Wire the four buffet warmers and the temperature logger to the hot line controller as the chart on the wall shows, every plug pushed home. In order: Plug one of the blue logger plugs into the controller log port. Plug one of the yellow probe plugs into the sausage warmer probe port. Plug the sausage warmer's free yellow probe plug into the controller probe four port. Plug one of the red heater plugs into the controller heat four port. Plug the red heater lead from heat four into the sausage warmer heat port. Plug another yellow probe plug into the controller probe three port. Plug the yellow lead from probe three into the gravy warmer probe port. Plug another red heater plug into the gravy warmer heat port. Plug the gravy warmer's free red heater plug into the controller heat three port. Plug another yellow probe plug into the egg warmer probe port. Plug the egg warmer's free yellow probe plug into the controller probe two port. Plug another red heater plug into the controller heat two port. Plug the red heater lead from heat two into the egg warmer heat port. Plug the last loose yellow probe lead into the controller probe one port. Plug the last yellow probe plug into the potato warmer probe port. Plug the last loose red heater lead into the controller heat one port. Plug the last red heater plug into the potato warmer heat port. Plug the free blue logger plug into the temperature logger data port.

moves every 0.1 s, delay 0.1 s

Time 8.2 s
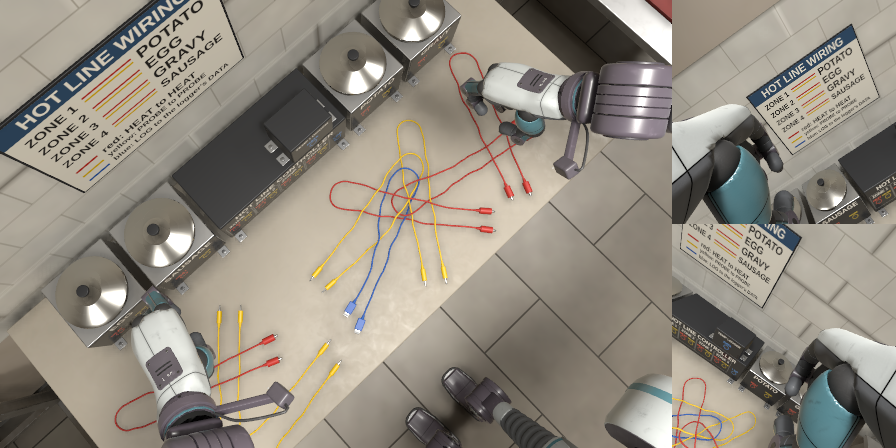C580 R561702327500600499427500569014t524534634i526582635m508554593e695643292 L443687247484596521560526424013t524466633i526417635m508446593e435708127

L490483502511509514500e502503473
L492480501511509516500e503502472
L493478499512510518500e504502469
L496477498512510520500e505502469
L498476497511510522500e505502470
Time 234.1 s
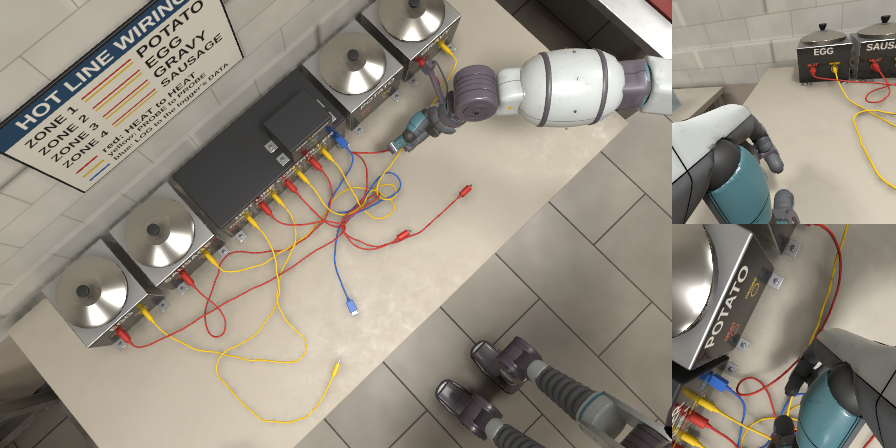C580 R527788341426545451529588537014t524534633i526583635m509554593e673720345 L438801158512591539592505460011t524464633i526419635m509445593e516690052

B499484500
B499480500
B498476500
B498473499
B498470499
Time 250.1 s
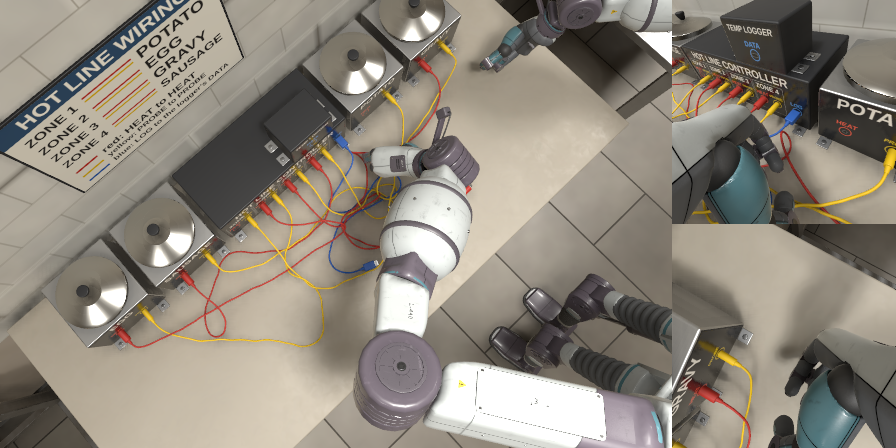C580 R583792392426545450528588537014t524534633i526583635m509554593e728722394 L531796339515593533599483502014t524466634i526418636m509446593e518692226

L498507444504535506500e496496417
L497507444505535506500e502497417
L498509444506535505500e508505415
L498510445507534504500e515516413
L497512446507533502500e519518420
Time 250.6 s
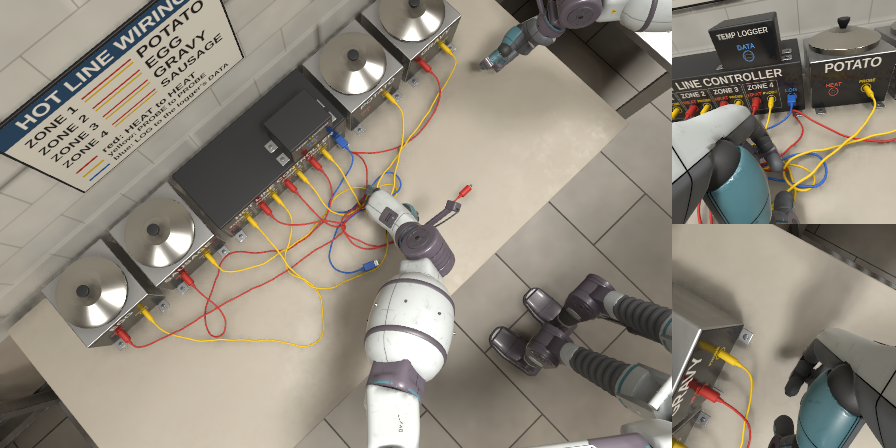C580 R583792392426545450528588537014t524534633i526583635m509554593e728722394 L531800311523593528582496443014t524466634i526418636m509446593e517690187

L495511450507531502500e518505439
L496511462506524501500e512495464
L497507476504516500500e506491483
L498504489502508499500
hold
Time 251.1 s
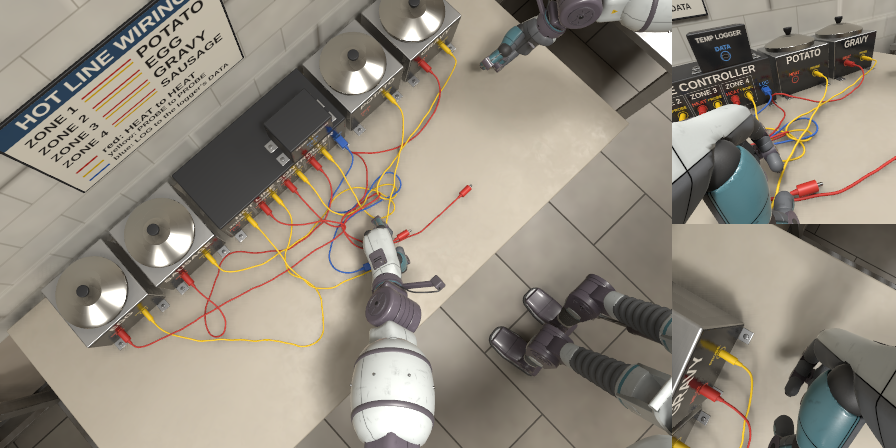C580 R583791392426545450528588538014t524534633i526583635m509554593e728722394 L530804291531592525552506415014t524466634i526418636m509446593e524693160

hold
hold
L502504504
L505508508
L510514512e499524505
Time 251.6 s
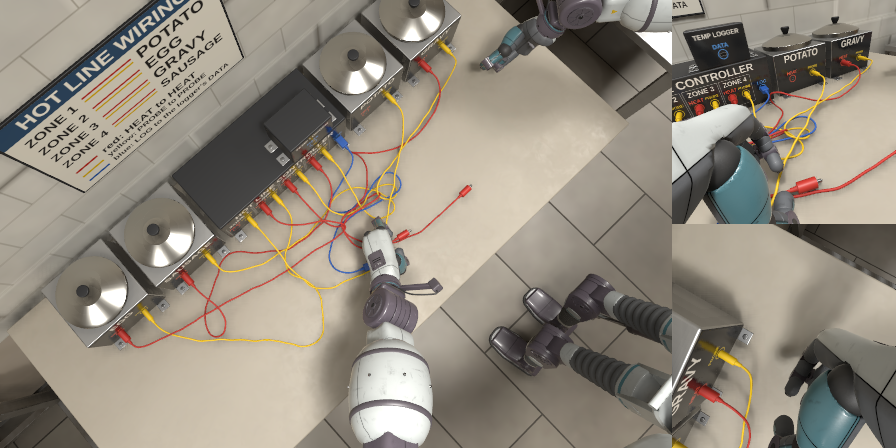C580 R583791392426545450528588537014t524534633i526583635m509554593e728722394 L531805291532591525551505414014t524466634i526418636m509446593e524692160

L512518514500499500500t500498500i500502500e501532503
L510520510t500495500i500506500e502532503
L505517506e503525501
L502513502e502517501
L501508501e502511499
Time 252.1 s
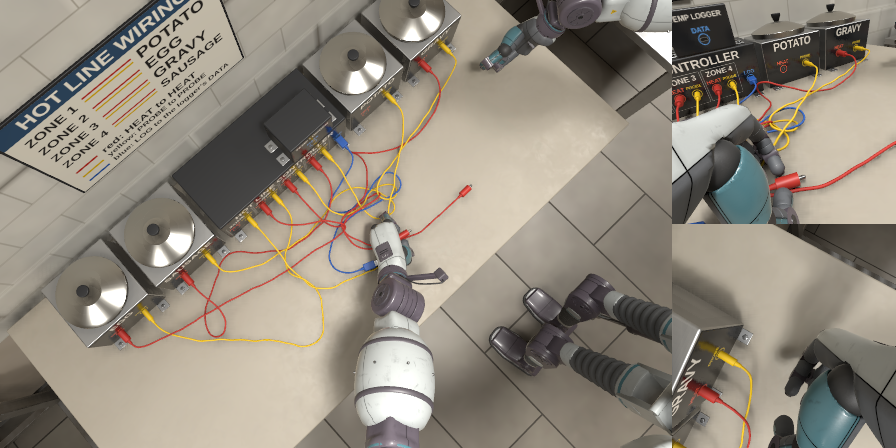C580 R583792392426545450528588537014t524534633i526583635m509554593e728722394 L535813296533591525552505414006t525461633i526423636m509446593e524705163

L500507500e501508499
Lt499505501i500501499e501506499
Lt500501500i501505498m500500499
Lt500494498i502511495m500500496
Lt501487496i503516492
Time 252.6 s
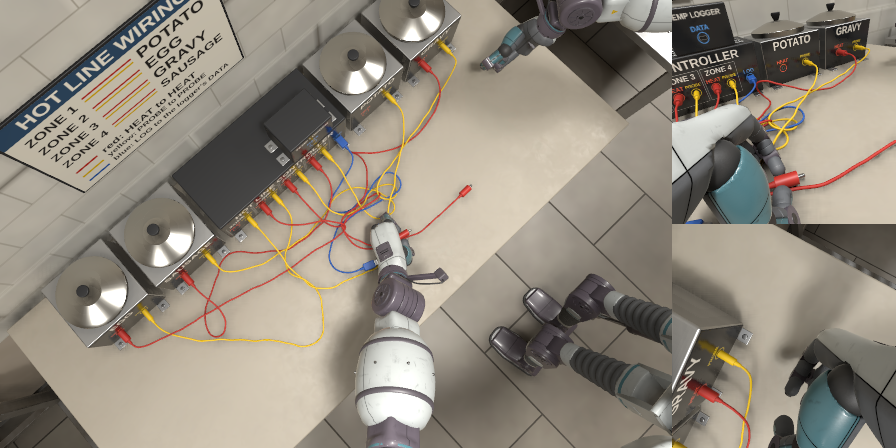C580 R583792392426545450528588537014t524534633i526583635m509554593e728722394 L535814296532591525552505414004t525461630i527427634m509446592e524706163

Lt501485495i503515492m500500496
Lt501485495i503514493m500500496
Lm500500496
Lt501484494i502515493m500500496
Lm500500496
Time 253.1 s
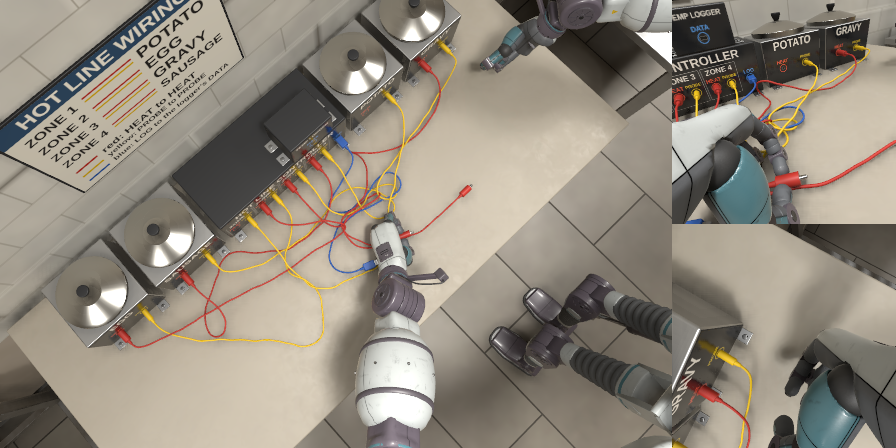C580 R583791392426545450528588537014t524534633i526583635m509554593e728722394 L535814296532591525552505415001t525459631i530430633m509446585e524706163

hold
Lt501483494m500500496
L499503500
L499500500
L499495500i503516492m500499499
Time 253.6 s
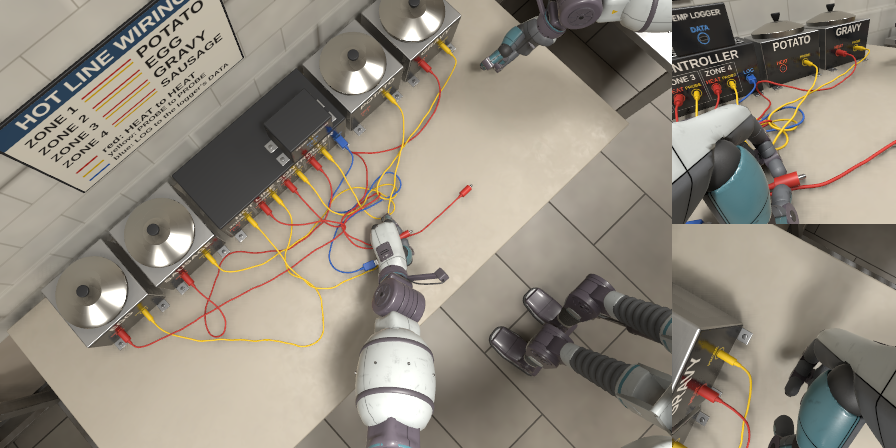C580 R583792392426545450528588537014t524534633i526583635m509554593e728722394 L535813296532591525552505415001t525459631i527430634m509445580e524706163

L499488500
L500482500500500499500i503515492m500499499
L501482500t502488495i501511495m500499499
L501486500t502492497i501508497m500499498
L500493500m500500499
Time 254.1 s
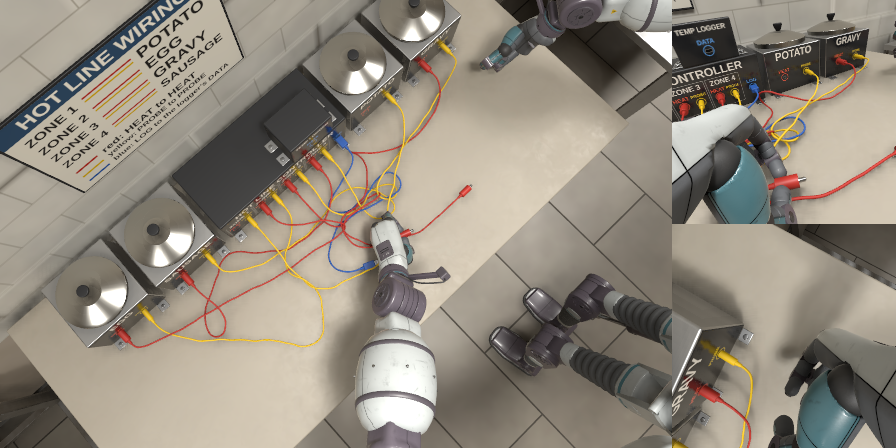C580 R583791392426545450528588537014t524534633i526583635m509554593e728722394 L535807296533591525552505415001t523459633i527430635m509444578e524702161

hold
L500500500m500500501
hold
hold
R493499493 L496493499499498500500
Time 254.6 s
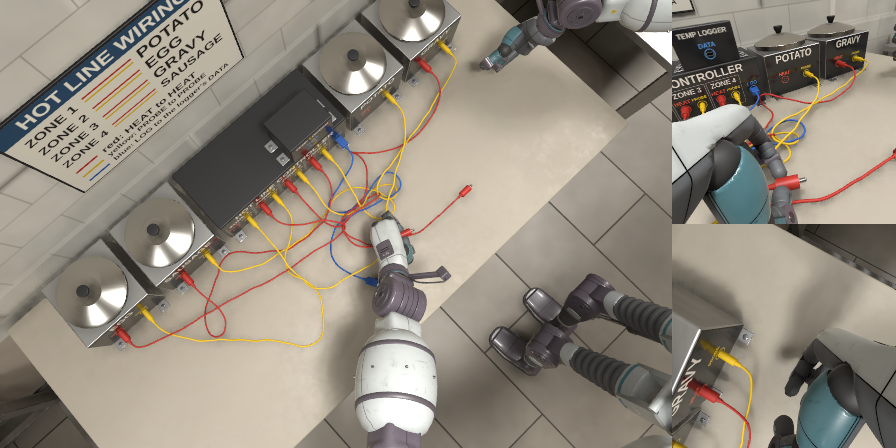C580 R582792392426545450528588537014t524534633i526583635m509554593e728722394 L535805297533591525552505415002t523460633i527430635m509444578e524701161

R484498485 L491484498499494500500
R470495473 L484469497498490499500t502490496i502509495
R460494463 L478459495497486498500t502491497i502508496
R451494455e453507501 L472451495497483498500t502489496i502510495
R449496452e448507499 L469452495496481498500t502488495i502511494
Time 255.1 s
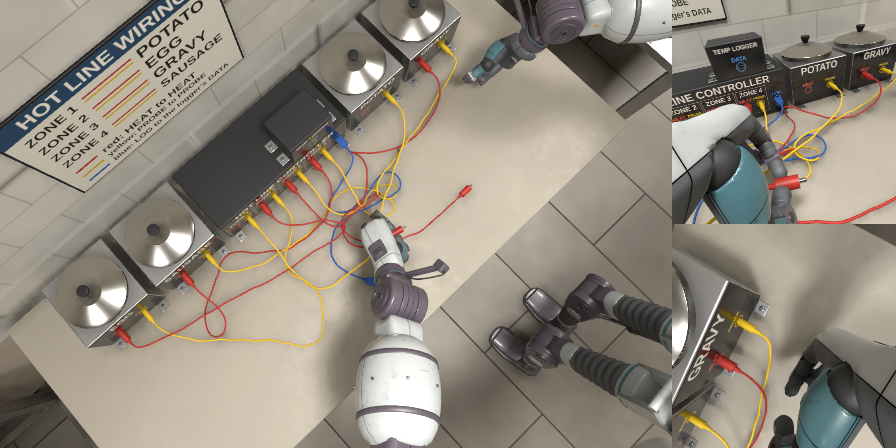C580 R569789380426545450528588537014t524534633i526583635m509554593e718724395 L528792295530591527565501424002t523459633i528430635m509444578e526697156

R448496452e446508496 L465455495496478497500t502486493i502513492
R448498452e445510493 L462460495496476496500t503484492i503515491
R448499453500501500500e443510490 L459468493496474496500t503482491i503516490
R448498453e443509487 L457474493495473496500
R448499452e442508483 L456480493496472495500
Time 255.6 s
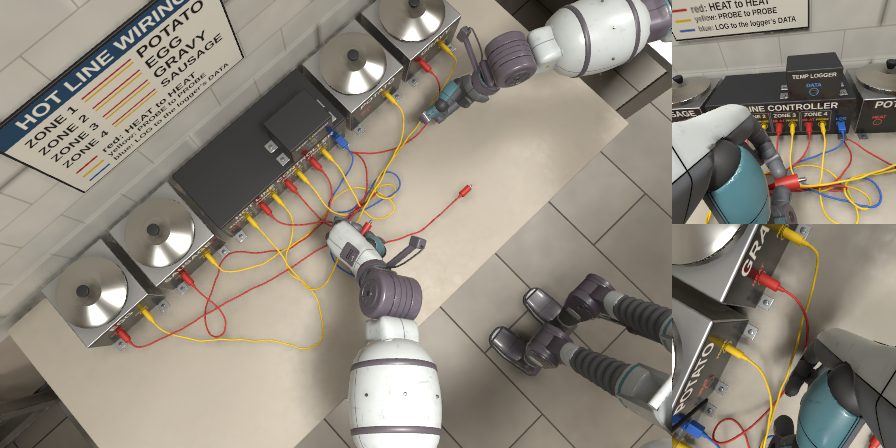C580 R543788356426545450529588537014t524534633i526583635m509554593e691729392 L509772293524591533590492456001t523459633i527431635m509444578e528691151

R448501452e442508480 L456487493497472495500i503517490
R448502452e442507476 L456494493497472495500
R449502452e443506473 L455500493498472495500
R448503452e444505470 L455508493498472494500
R449505452e445505467 L456516492499473494500
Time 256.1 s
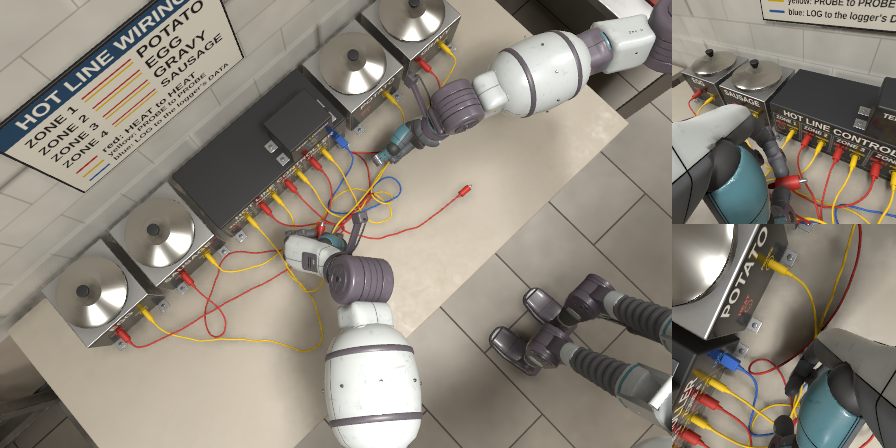C580 R516788332426545450529588537014t524534633i526583635m509554593e661732382 L486767289516591539598481504001t523459633i530431635m509444578e525688157

R450506454e447504464 L456523493499473494500
R454505458 L457528493500474495500
R465506468 L461537494500476496500
R477504479 L465544494501478496500e492513527
R490502491 L469547496501480497500e492515530
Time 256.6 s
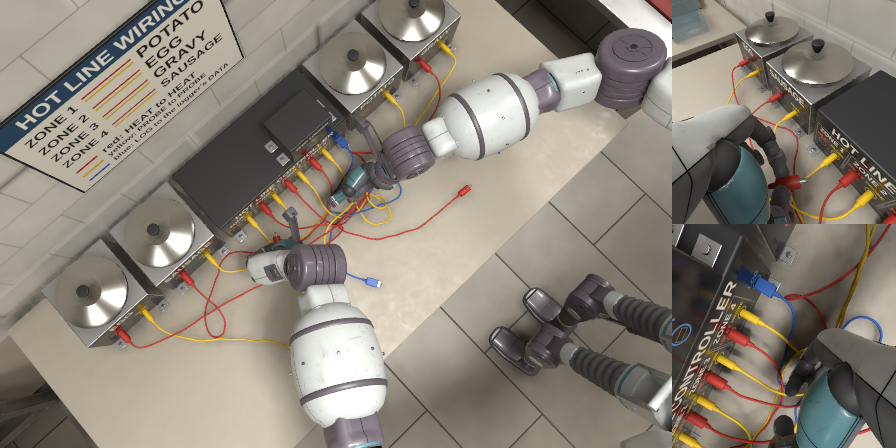C580 R494791311426545450529588538014t524534633i526583635m509554593e635734364 L464782286508589544584471545001t523459633i530431635m509444578e521692169

L471546498501482498500t504481491e494517528
L474539503501486498500e495517529
R500500501 L477529507501491499500
L483516509
L490509507
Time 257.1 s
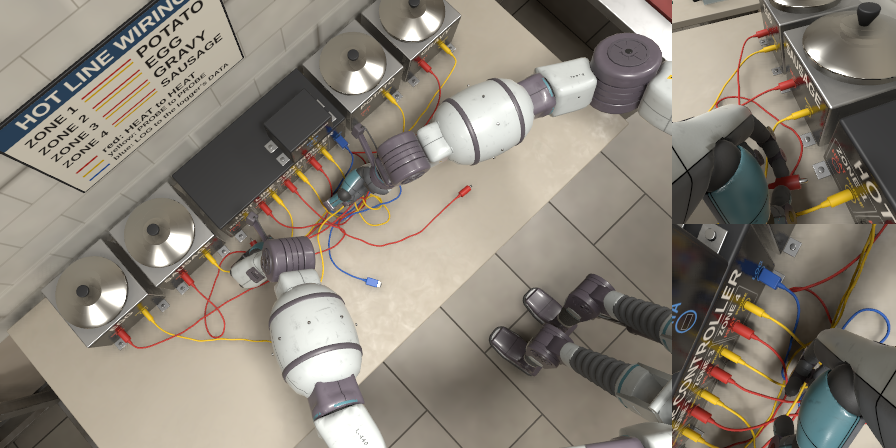C580 R493791310425545451528588538014t524534633i526583635m509554593e633734362 L450801288501588547569465563001t523459633i530431635m509444578e518699183

L495502505500499501500
Lt505485492i500513492
Lt504489495i499509495m500500499
Lt504491496i499507496
Lt503491496
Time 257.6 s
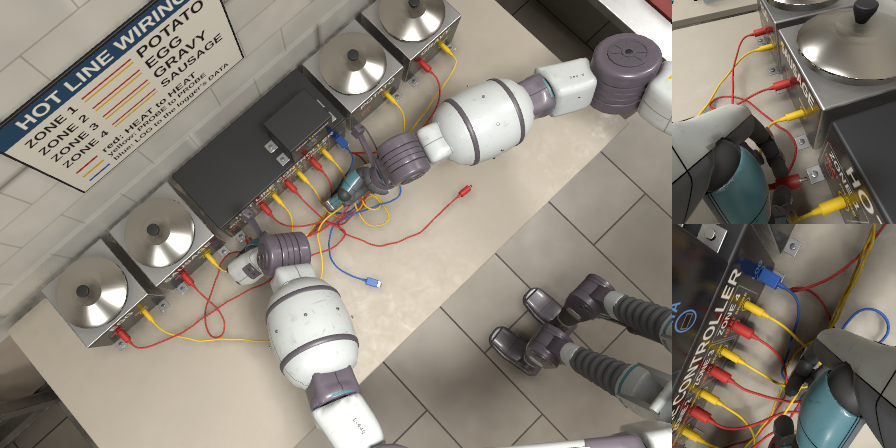C580 R493791310425545451528588538014t524534633i526583635m509554593e633734362 L448802289500588547569466564001t524459633i529431635m509444578e517701187

Lm500500501
hold
L500501501
L497504505498498499500
L494506509497496497500
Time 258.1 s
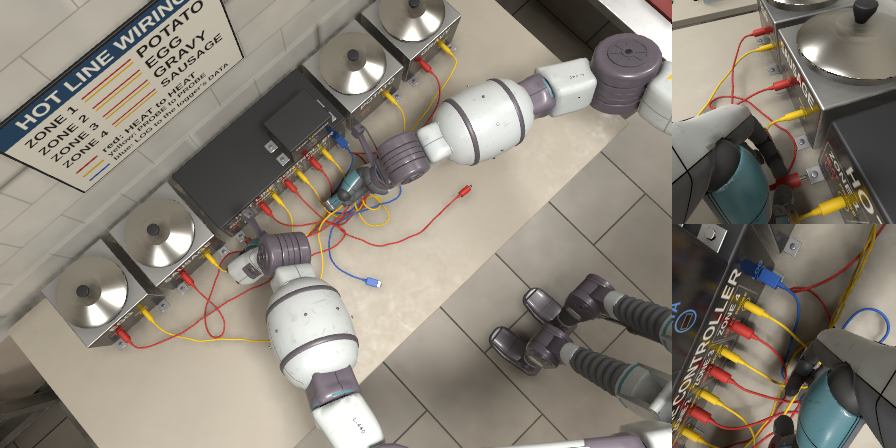C580 R493791310425545451528588538014t524534633i526583635m509554593e633734362 L448802289500588547569466564002t525459633i528430635m509444578e517701187

L492505511498496497500
L492504509
L496502505499499500500t501489495i501509495
L499500501t501491496i501508496
hold
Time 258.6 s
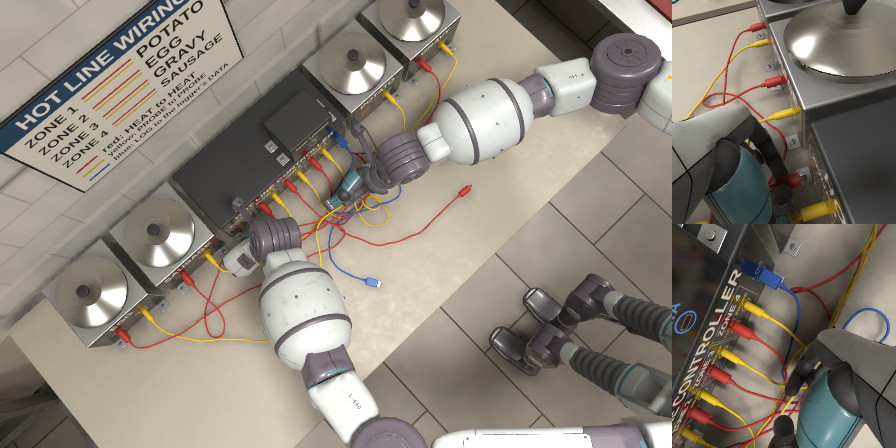C580 R493791310425545451529588537014t524534633i526583635m509554593e633734362 L445804293500590544565466568002t525459633i528430635m509444578e517703195

hold
hold
hold
hold
hold
hold
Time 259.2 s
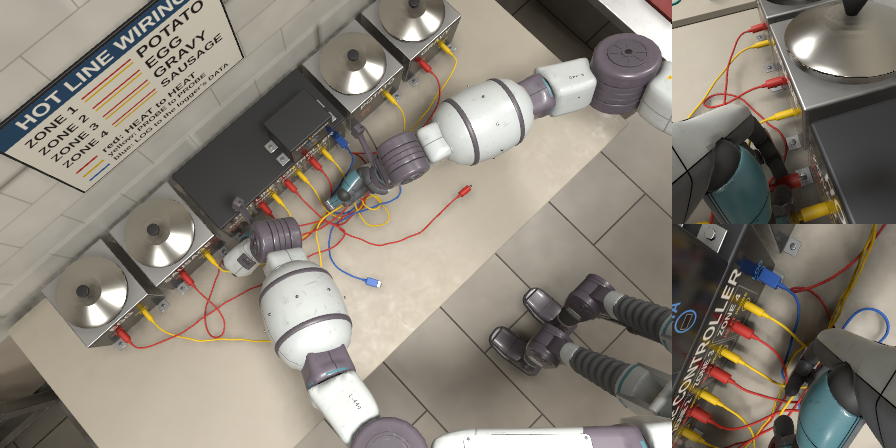C580 R493791310425545451529588538014t524534633i526583635m509554593e633734362 L445804293500590544565466568002t525459633i528430635m509444578e517703196

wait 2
L499500500
L497500501501500500500
L496500503
L495501504501501501500
L495500505
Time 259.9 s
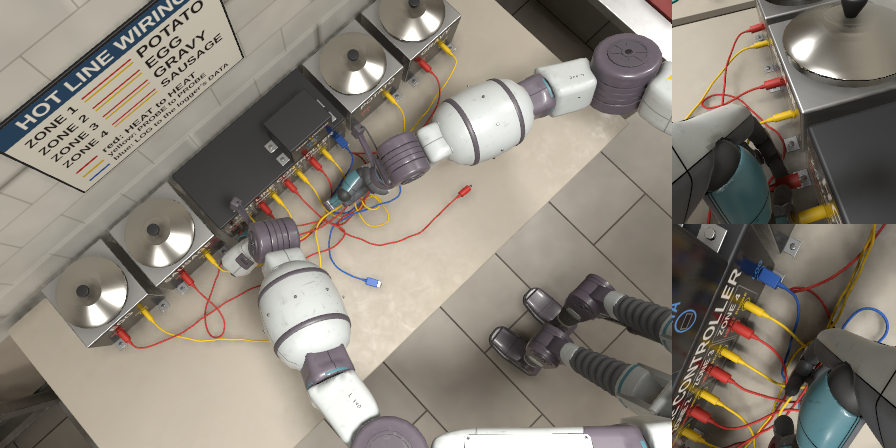C580 R493791310425545451529588538014t524534633i526583635m509554593e633734362 L444804294500589545565466568002t525459633i528430635m509444578e517703196

L495500505501500501500
L495499505
L496500504500499500500t501490496
L496499504500499500500t502489495i502510494
L497500504500499500500t503487494i502512493
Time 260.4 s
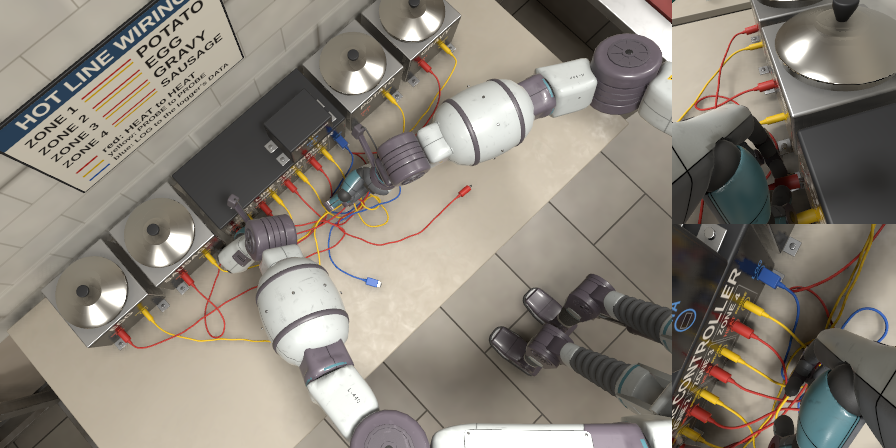C580 R493791309425545451528588538014t524534633i526583635m509554593e633734362 L442804295499589546565466568002t523459633i528430635m509444578e517704198

Lt503485493i502514492
Lt504483492i502515491
Lt504482491i503517490
hold
L498499503
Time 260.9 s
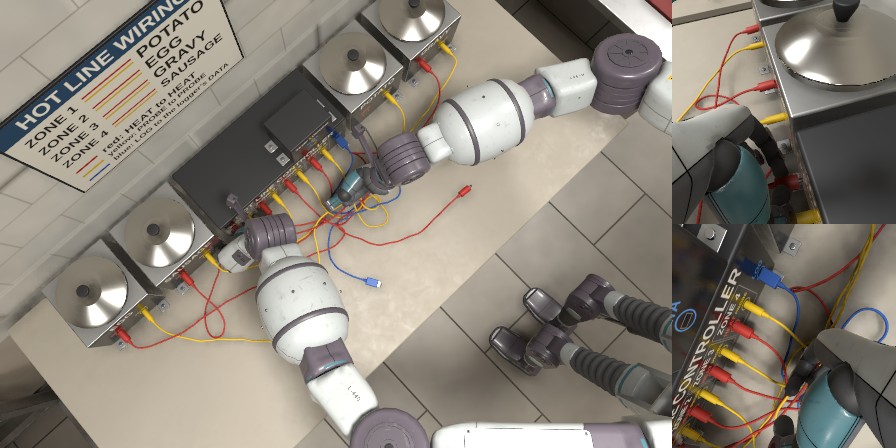C580 R493791309425545451528588538014t524534633i526583635m509554593e633734362 L442804296499589546564466568001t523459633i529430635m509444578e517704199

Lt502492497i500508496
L499499502t501500500i500501500
L500500502t500501500i500499500
L500501501
L503501499500499500500t500501500i500499500
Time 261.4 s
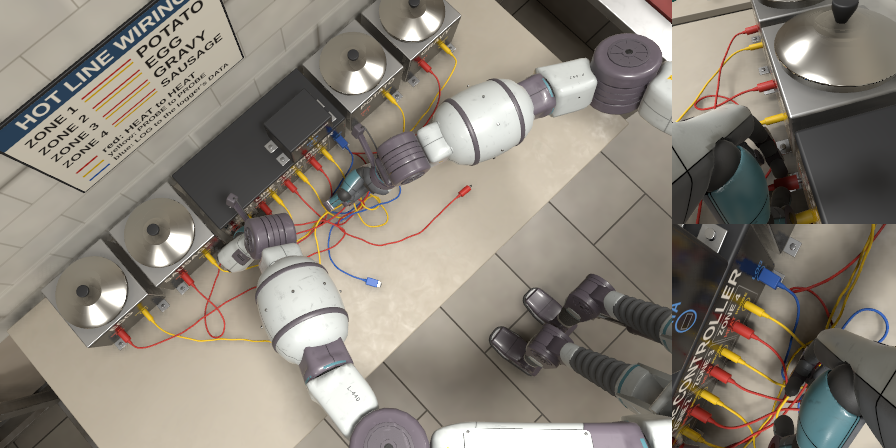C580 R493791310425545451528588538014t524534633i526583635m509554593e633734362 L442804296499589546564466568004t522460633i528429636m509444578e517704199

L506500495500497501500t502498500i500499500m500501503
L509500492501495501500t502492498i499505498m500502513
L511500491501494501500t502489496i500509496m500502508
L509500493501496501500m499500500
L504500497500498500500i502509496m500500496
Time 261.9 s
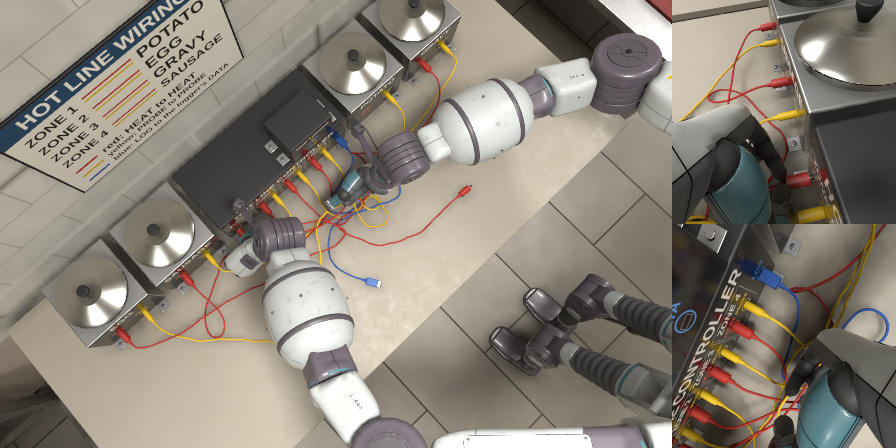C580 R493791310425545451528588537014t524534633i526583635m509554593e633734362 L446804293494588547560466572000t524456632i527431635m509446588e517703195

Lt501493498i501506497m500500496
L499499500t501494498i501505497m500500496
Lt501493498i501506497
L498499500t501492497i501508496m500499497
L497499502t501490496i502510495
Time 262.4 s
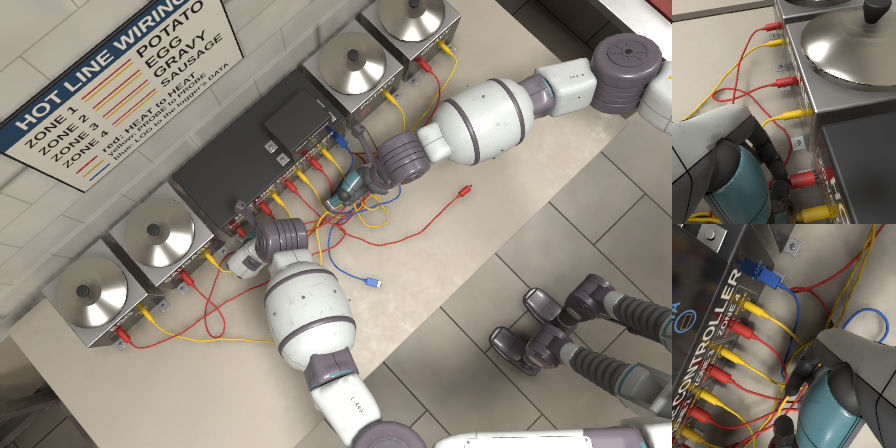C580 R493791310425545451528588538014t524534633i526583635m509554593e633734362 L446804293494588547560466573000t524453632i528433635m508445581e517703194

L495497505t502489494i503512493
L493497507t503487493i503513491m500499499
L492498510t503486492i501515489e499497511
L492499513t503485492i498515490
L493501511t504487494
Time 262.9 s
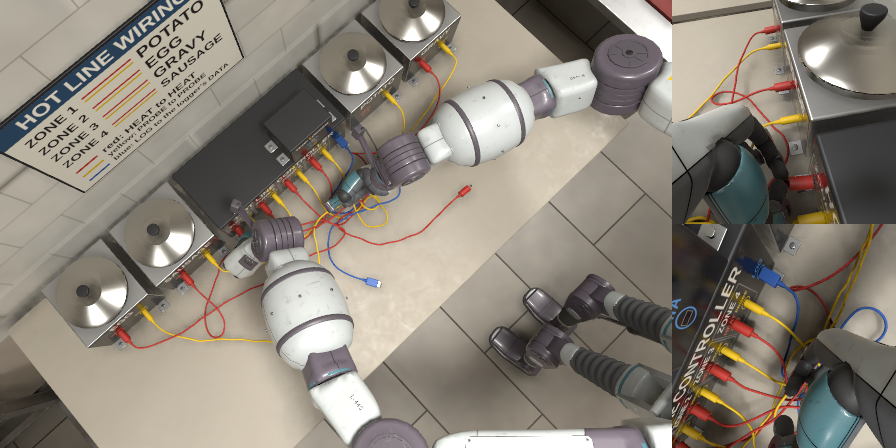C580 R493791309425545451528588538014t524534633i526583635m509554593e633734362 L444803293494588547559466573000t522452631i527432636m509444579e517703196

L495500508t502494498i502508495
L497500506t501501501i501500500
L500501504t500502501
L502502502t500503501i501500500
L502501501i501499499
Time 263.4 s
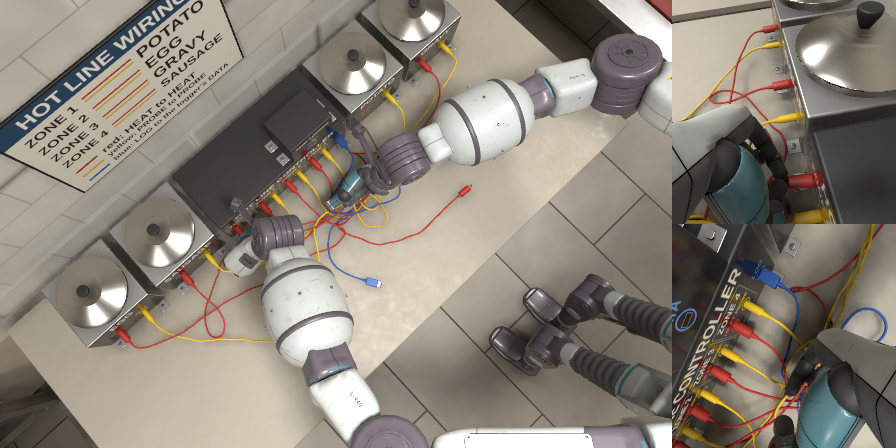C580 R493791310425545451528588538014t524534633i526583635m509554593e633734362 L444803294493588546559466573000t522452631i528431636m509444579e517703197

Lt500503500i500498499
Lt500506500i499494499m500501502
Lt501510502i498488500m500501506
Lt502512503i498486500m500502509
Lt502508502i499492500m500501509
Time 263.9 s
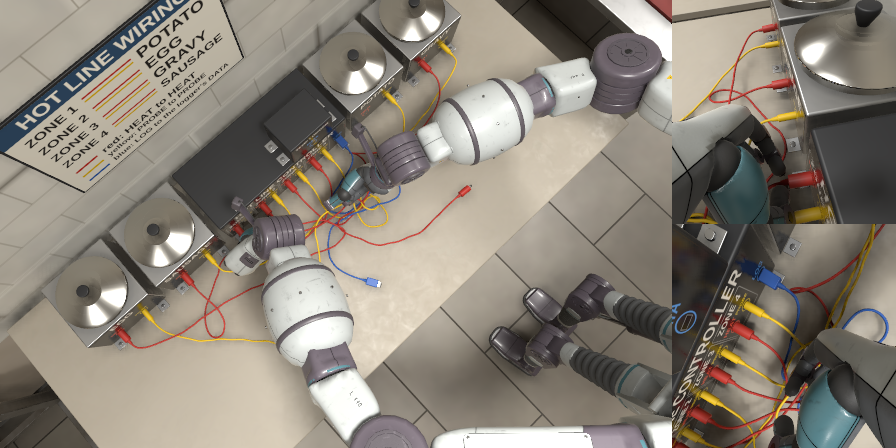C580 R493791310425545451529588537014t524534633i526583635m509554593e633734362 L445803294494588547559466573007t522461632i527421635m509445583e517703196

Lt501503500i499498500m500500507
R505499504 L501497498m500500505
R512498511 L502493495
R524495523 L507487492500502501500
R536493533 L514482492500504501500
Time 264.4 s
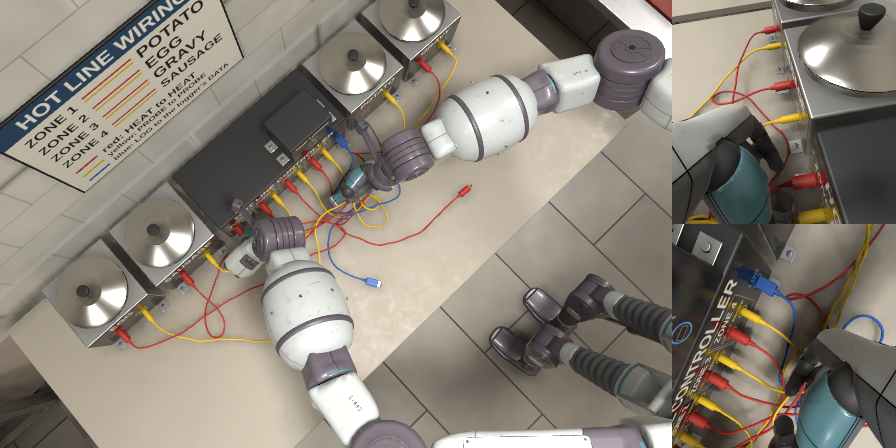C580 R496791312425545451529588538014t524534633i526583635m509554593e635734364 L445802293494588546560466573014t524466633i526417635m509446592e517702195

R546493542 L530482496499511502500
R550494545 L548487505497518503500
R551496546 L562494512496525505500
R550497547 L567497516497528505500e503493481
R550499547 L569500517498529505500e503494484
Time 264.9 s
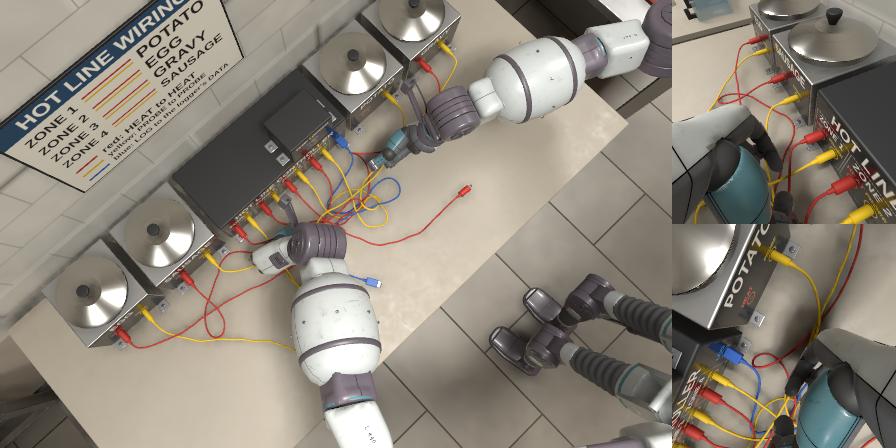C580 R519788334425545451529588538014t524534633i526583635m509554593e658733380 L467795294501590544580473554014t524466633i526417635m509446593e518698183

R550499546499499500500 L570501517499530506500e503498486
R551501546 L571503517499530506500e502500490
R551503546 L572505516499530506500e501502493
R550503547e556490514 L571504518501530506500e501503496
R550504547e555489511 L571506517502530506500e501505499
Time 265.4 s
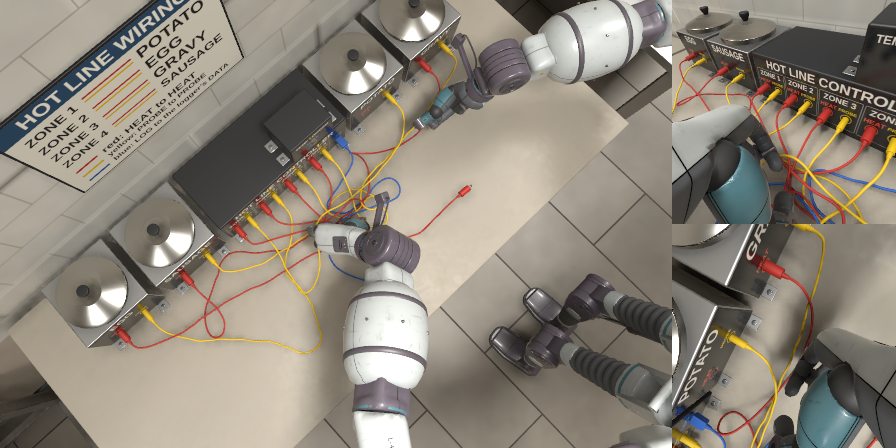C580 R548789360425545451529588537014t524534633i526583635m509554593e693729392 L507796303513592537599486502014t524466633i526417635m509446593e519697177

R548505545e552490508 L570506517502530506500e500506502
R547508542e548493505 L571507516503530505500e500508506
R537506534e538494502 L571508517504530505500e499510509
R526504525e526495501 L570509517504529504500e499511512
R513503513 L560510514504525503500e499511513
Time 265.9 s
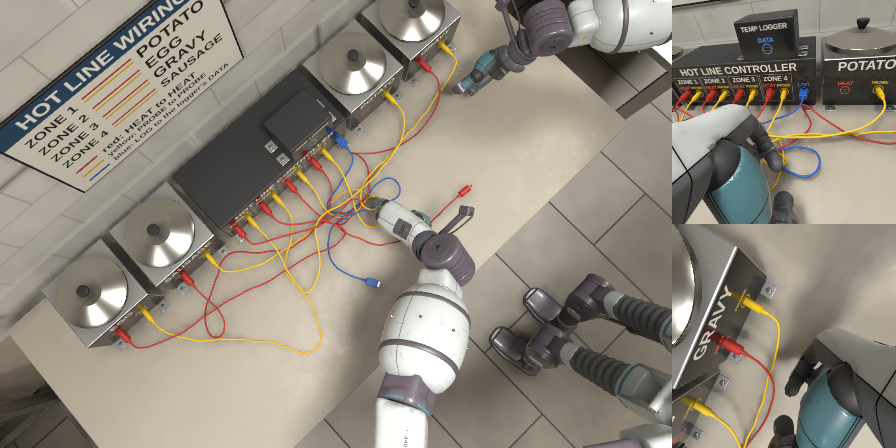C580 R567791378425544451528589537014t524534633i526583635m509554593e713726394 L540799310520592533590496456014t524466633i526417635m509446593e518700180

R505502505 L545508511503519502500e499512510
L534507508503516502500e503523500
L532508508503514501500e507538491
L531507507503513501500e510543487
L529506506503512501500e511540490
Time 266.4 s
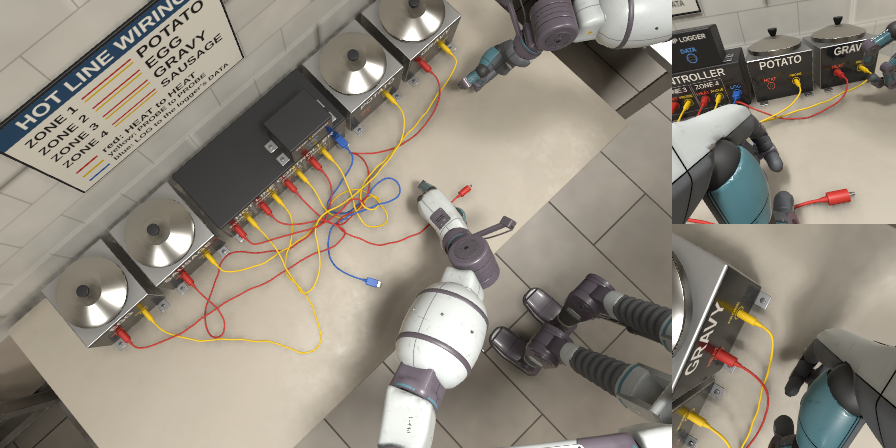C580 R569792380425545450528589537014t524534633i526583635m509554593e716725394 L562802315526592530572503430014t524466633i526417635m509446593e519710183

L521505505503509501500e508528492
Le504514496
hold
L500501500500500499500
L500500500
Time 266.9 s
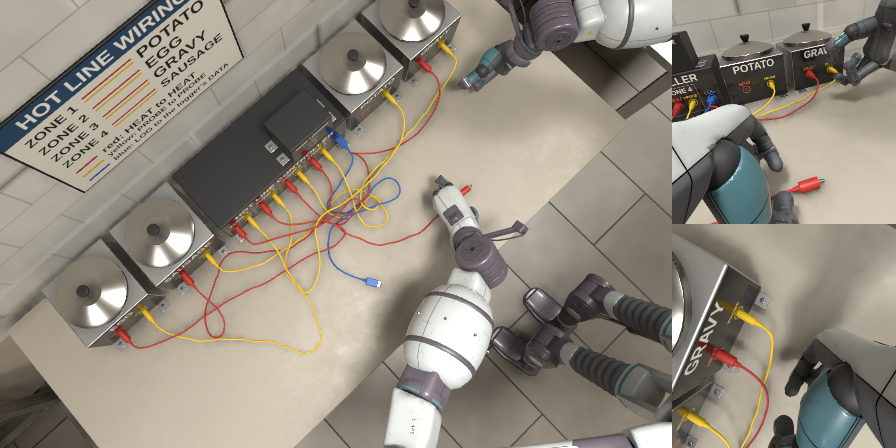C580 R570792380426545450529588537014t524534633i526583635m509554593e716725394 L569804316528591530564505423014t524466633i526417635m509446593e522721180

hold
hold
L502502502e502506500
L504506505e504515502
L508513511e508530504
L511519515e514545505
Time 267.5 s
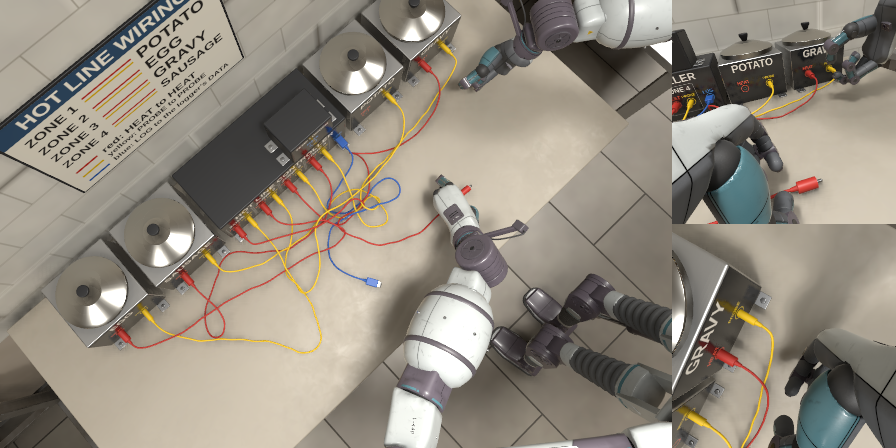C580 R569792380425545450528589537014t524534633i526583635m509554593e716725394 L570805317528591530564505423014t524466633i526417635m509446593e523724181

L511520515t500497500i500503500e520551501
L507520510t500496500i500505500e522548495
L503516504501500501500e520536492
L501512500t500498500i500505500e514524492
Le509513495
